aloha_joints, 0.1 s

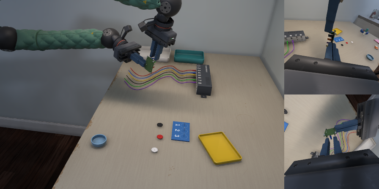R joints 110 -3 111 72 -107 -90 -62, 859 -618 187, 1 25 -97, 3 97 25, 13. L joints 71 -18 -67 47 -68 37 -57, 840 -577 147, -1 -97 -25, -100 1 0, 0. Torso joints 546. Camera 162 -1219 569, 62 59 -52, 69 -72 1
[1.244, -0.316, -1.178, 0.826, -1.190, 0.651, -0.993, 0.00, 1.916, -0.060, 1.940, 1.259, -1.876, -1.578, -1.076, 0.12, 0.546]

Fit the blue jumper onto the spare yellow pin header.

[1.244, -0.316, -1.178, 0.825, -1.190, 0.651, -0.992, 0.00, 1.911, -0.053, 1.939, 1.238, -1.873, -1.582, -1.063, 0.12, 0.546]
